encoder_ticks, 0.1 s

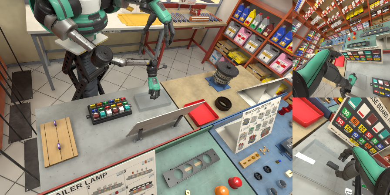R joints 57 -8 -84 50 21 -85 103, 524 55 90, -1 -1 -100, 79 -61 0, 37, tips 15 21 124, 24 72 125, 6 73 125, -10 40 66, -21 39 59. L joints 97 0 -59 76 52 -108 61, 491 -84 554, 0 0 -100, -100 0 0, 96, tips 15 12 123, 21 -106 124, 4 -106 125, -13 -107 122, -28 -104 102. Torso joints 440. Base. Camera 710 -685 871, -20 64 -74, 86 48 19
2698,1962,1093,2621,2288,1086,3220,37,15,21,124,24,72,125,6,73,125,-10,40,66,-21,39,59,3153,2050,1378,2915,2635,815,2743,96,15,12,123,21,-106,124,4,-106,125,-13,-107,122,-28,-104,102,440,0,0,2048

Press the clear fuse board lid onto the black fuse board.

2704,1923,1094,2558,2288,1109,3213,36,15,21,124,24,72,125,6,73,125,-10,40,66,-21,39,59,3152,2051,1378,2917,2634,816,2744,96,15,12,123,21,-106,124,4,-106,125,-13,-107,122,-28,-104,102,441,0,0,2048
